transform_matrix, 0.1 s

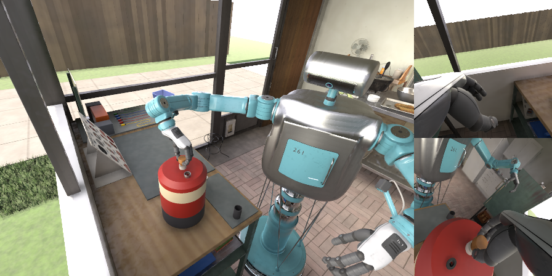R 451 -426 323, 0 0 -100, 16 99 0, 24, tips 14 27 124, 22 67 125, 4 66 125. L 563 103 358, -10 -54 -84, -98 18 0, 50, tips 15 -14 124, 21 -79 125, 4 -79 126. Base. Camera 949 -44 832, -73 -41 -55, -51 86 5
right matrix: -0.988 0.155 -0.001 0.451 0.155 0.988 0.004 -0.426 0.002 0.004 -1.000 0.323; gripper: 0.024; thumb: 0.014 0.027 0.124; index: 0.022 0.067 0.125; middle: 0.004 0.066 0.125
left matrix: -0.149 -0.984 -0.095 0.563 -0.823 0.177 -0.540 0.103 0.549 -0.002 -0.836 0.358; gripper: 0.050; thumb: 0.015 -0.014 0.124; index: 0.021 -0.079 0.125; middle: 0.004 -0.079 0.126
base: 0.000 0.000 0.000

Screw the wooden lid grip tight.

right matrix: -0.802 0.597 0.000 0.451 0.597 0.802 0.004 -0.426 0.002 0.003 -1.000 0.322; gripper: 0.009; thumb: 0.020 0.064 0.108; index: 0.020 0.042 0.116; middle: 0.005 0.053 0.120
left matrix: -0.150 -0.984 -0.094 0.563 -0.823 0.177 -0.540 0.102 0.548 -0.003 -0.836 0.358; index: 0.021 -0.080 0.126; middle: 0.004 -0.079 0.125
